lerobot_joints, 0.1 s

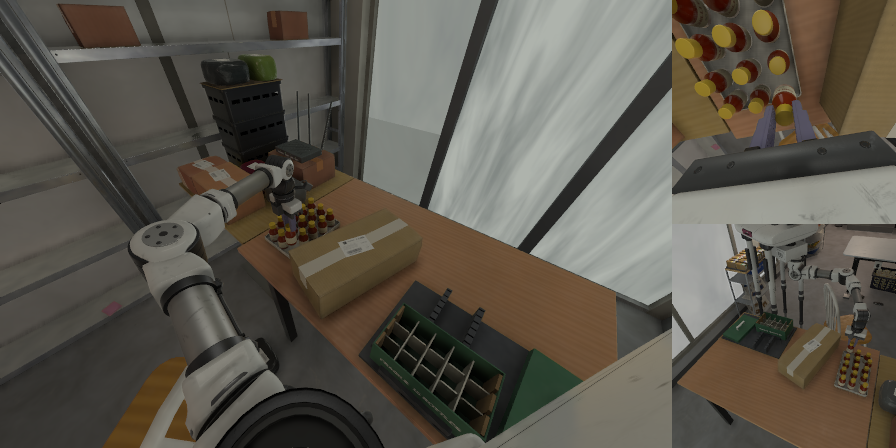R joints -28 97 97 72 81 85 20, 858 -84 141, 0 0 -100, -89 -46 0, 24. Torso joints 619. Base. Head -21 41. Camera 248 -30 669, 70 -26 -66, -35 -94 0
{"j1.pos": -28.0, "j2.pos": 97.0, "j3.pos": 97.3, "j4.pos": 72.2, "j5.pos": 81.1, "j6.pos": 85.0, "j7.pos": 19.5, "grip.pos": 22, "t1.pos": 619.3, "forward.pos": 0.0, "left.pos": 0.0, "turn_left.pos": 0.0, "pan.pos": -20.5, "tilt.pos": 41.3}

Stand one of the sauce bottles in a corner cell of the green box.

{"j1.pos": -29.6, "j2.pos": 101.6, "j3.pos": 94.3, "j4.pos": 75.7, "j5.pos": 77.8, "j6.pos": 88.5, "j7.pos": 13.9, "grip.pos": 18, "t1.pos": 619.2, "forward.pos": -0.2, "left.pos": 0.1, "turn_left.pos": 0.0, "pan.pos": -20.4, "tilt.pos": 41.4}
